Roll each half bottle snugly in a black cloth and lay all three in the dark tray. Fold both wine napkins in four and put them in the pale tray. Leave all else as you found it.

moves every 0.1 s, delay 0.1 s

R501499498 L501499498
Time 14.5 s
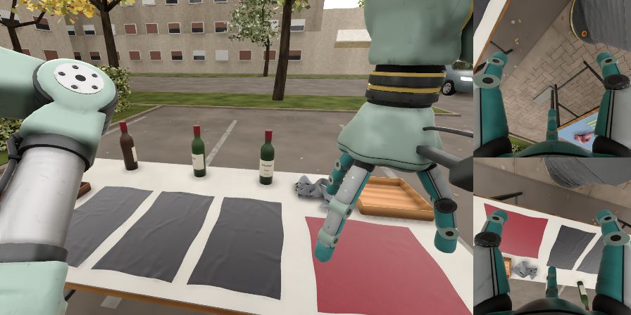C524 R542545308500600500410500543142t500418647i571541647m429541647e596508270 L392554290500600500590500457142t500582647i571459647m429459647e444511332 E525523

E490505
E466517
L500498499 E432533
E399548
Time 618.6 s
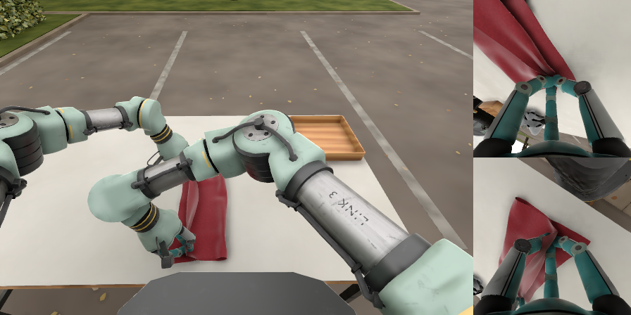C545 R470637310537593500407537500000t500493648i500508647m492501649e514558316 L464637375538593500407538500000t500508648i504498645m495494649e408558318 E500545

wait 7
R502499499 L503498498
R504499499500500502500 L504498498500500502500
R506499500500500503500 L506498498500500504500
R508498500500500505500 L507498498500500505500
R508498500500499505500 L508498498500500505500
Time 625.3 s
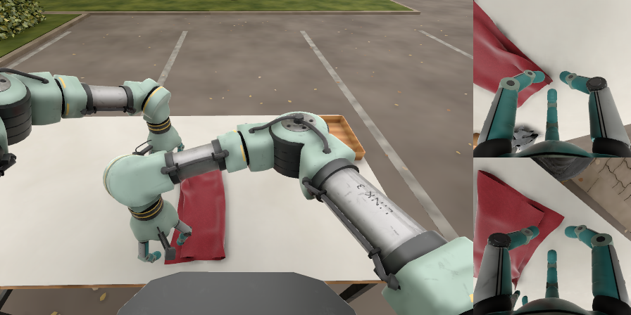C545 R461629310500600500401500489050t500467647i528516647m472516646e531562322 L450629372500600500400500510030t500523647i520488647m480489647e411541319 E500545

R528492498501483500500 L505491482500518500500
R528492498500483500500 L506492481500518501500
R527494498500483500500 L506494481500518501500
R527495498500482500500 L507495480500518500500
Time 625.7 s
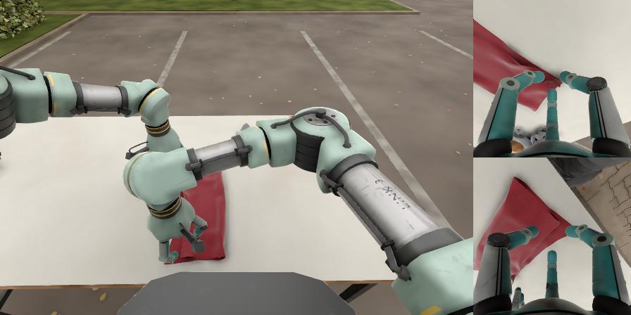C545 R471626310500600500405500469050t500466647i529517647m471517646e540561325 L452626366500600500405499531030t500523647i520488647m480489647e409538317 E500545

R526496498500482500500 L507497479500518500500
R525497498500482500500 L507498478500517500500
R524497498500483500500e523509501 L508499478500517500500
R524498498500483499500 L509499477500518500500
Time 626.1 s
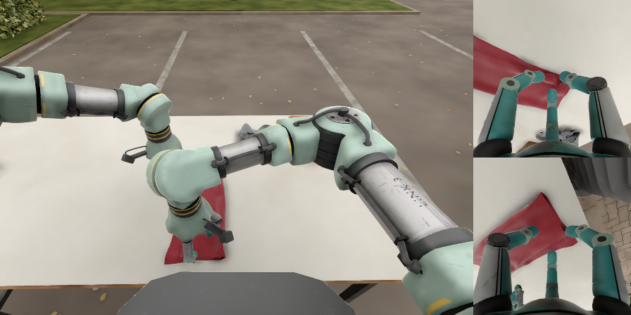C545 R480625310499600500415499448050t500466647i529517647m471517646e549562326 L454626358500600501414499552030t500523647i520488647m480489647e406536315 E500545

R524498497500482499500 L510499476500518500500
R524498497500482500500 L510499475500518500500
R523498497500482500500 L510499475500517500500
R523498497500483500500 L510498475500518500500
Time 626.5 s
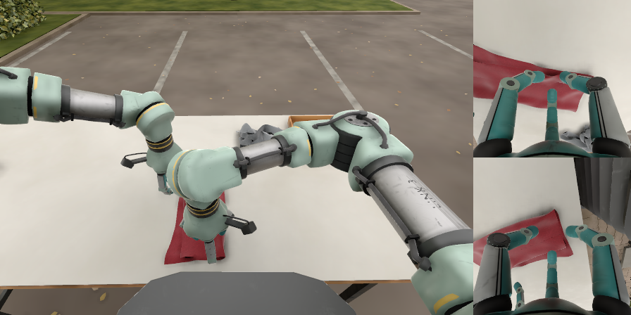C545 R488625309499600500429500430050t500466647i529517647m471517646e557564326 L457626350500600501428499570030t500523647i520488647m480489647e405534315 E500545

R522498497500483500500 L511498475500517500500e505493501
R522498497500482500500 L512498474500518501500e507493502
R521498497500482500500 L513499474499518501500
R521498497500482499500 L513499474499518500500
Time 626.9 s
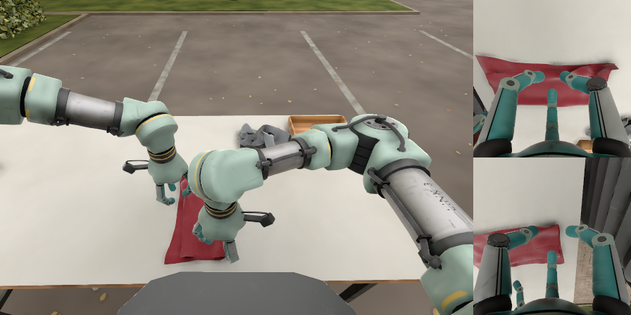C545 R496625308499600500446499416050t500466647i529517647m471517646e565566325 L461626341499600501446499584030t500523647i520488647m480489647e406532315 E500545

R520499497501483499500e518510496 L513499474500517500500
R519499497500483500500e519510495 L513499474500517500500
R519500497500485500500e520509495 L514500473500515500500
R521499497500486500500e522505495 L516501473500514500500
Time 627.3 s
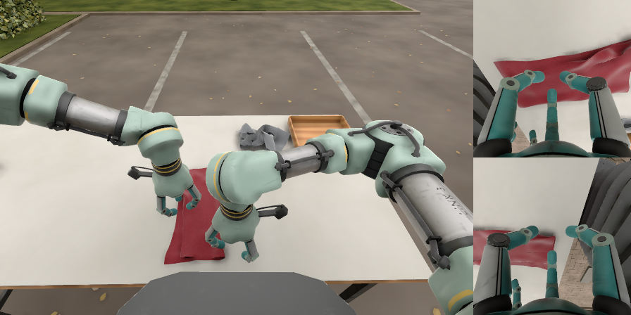C545 R503625308499600500466500406050t500466647i529517647m471517646e572569323 L465626332499600501465499594030t500523647i520488647m480489647e408531315 E500545

R521500497500487500500e521507494 L518503471500512500500
R521501497500488500500e521508493 L519504471499512500500
R519502497500488500500e520509493 L519506471499512500500
R517503498501488500500e518509493 L519507473500513500500
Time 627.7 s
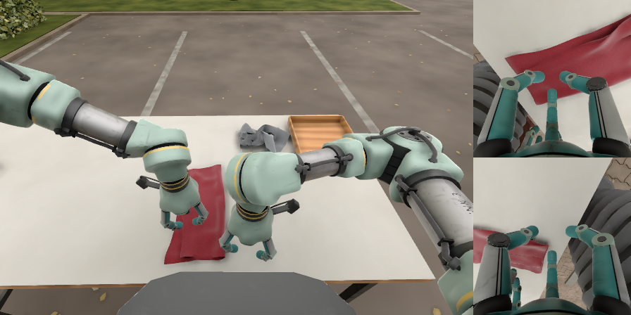C545 R510625307499600500482500402050t500466647i529517647m471517646e579571321 L471627322500600500481499598030t500523647i520488647m480489647e413531318 E500545

R514503498501488500500e514509493 L516509475500513500500
R510503498500488500500 L513510479500512500500
R506503498500491499500 L509511484500509500500
R503504499500494499500 L506512489500505500500
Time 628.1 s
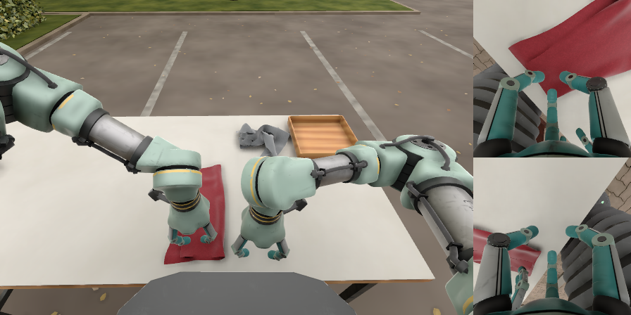C545 R515627307499600500497500400050t500466647i529517647m471517646e583574319 L477631314499600501497499600030t500523647i520488647m480489647e420534321 E500545

R501503499 L503512493
R500503499 L501511496500501500500
L501506498
hold
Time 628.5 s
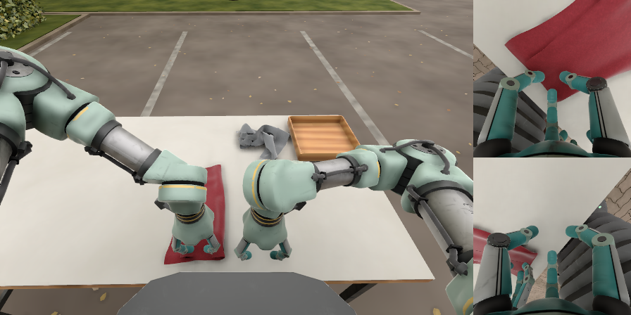C545 R515629306500600500500500400050t500466647i529517647m471517646e584575319 L478636312499600500500500600030t500523647i520488647m480489647e422538322 E500545

hold
L500499499
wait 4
R499499499 L499499499
hold
hold
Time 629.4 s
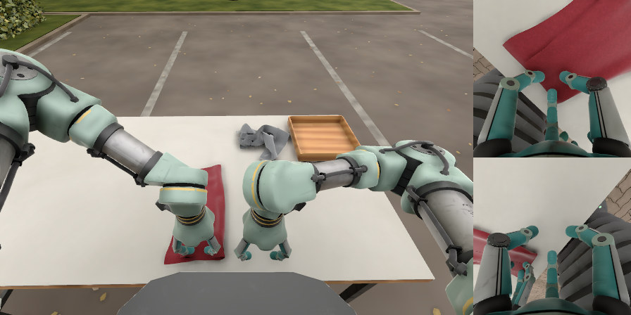C545 R515629306500600500500500400050t500466647i529517647m471517646e583575319 L478636312499600501500499600030t500523647i520488647m480489647e421538322 E500545

hold
L501501499
L502503499
L503504499
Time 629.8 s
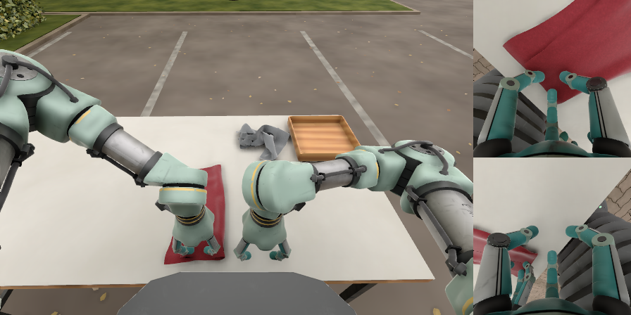C545 R515629306500600500500500400050t500466647i529517647m471517646e583575319 L478637312499600501500499600030t500523647i520488647m480489647e422538323 E500545

L503504499
L503504499499500499500
L503504499
hold
